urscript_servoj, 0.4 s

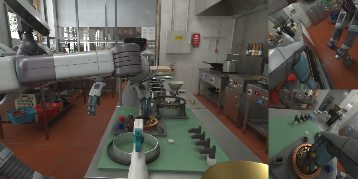R joints 129 -3 -104 83 -91 114 -15, 676 155 99, 0 -1 -100, 14 -99 1, 22, tips 22 36 154, 34 80 155, 9 77 155. L joints 110 90 -88 141 113 -60 -56, 387 260 87, 0 0 -100, 12 99 0, 119, tips 21 37 138, 30 -151 138, 6 -152 139. Torso joints 365. Camera 530 -848 466, 8 97 -22, 100 -9 1
servoj([2.2455, -0.0446, -1.8112, 1.4539, -1.5843, 1.9818, -0.2538]) # right
rq_move(208) # right
set_thumb([0.022, 0.036, 0.154]) # right
set_index([0.034, 0.080, 0.155]) # right
set_middle([0.009, 0.077, 0.155]) # right
servoj([1.9253, 1.5748, -1.5386, 2.4536, 1.9687, -1.0456, -0.9763]) # left
rq_move(0) # left
set_thumb([0.021, 0.037, 0.138]) # left
set_index([0.030, -0.151, 0.138]) # left
set_middle([0.006, -0.152, 0.139]) # left
set_torso([0.365])

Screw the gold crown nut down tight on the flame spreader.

servoj([2.2444, -0.0454, -1.8099, 1.4507, -1.5806, 1.9839, -0.2472]) # right
rq_move(248) # right
set_thumb([0.024, 0.062, 0.145]) # right
set_index([0.032, 0.066, 0.151]) # right
set_middle([0.008, 0.066, 0.150]) # right
set_middle([0.006, -0.153, 0.139]) # left
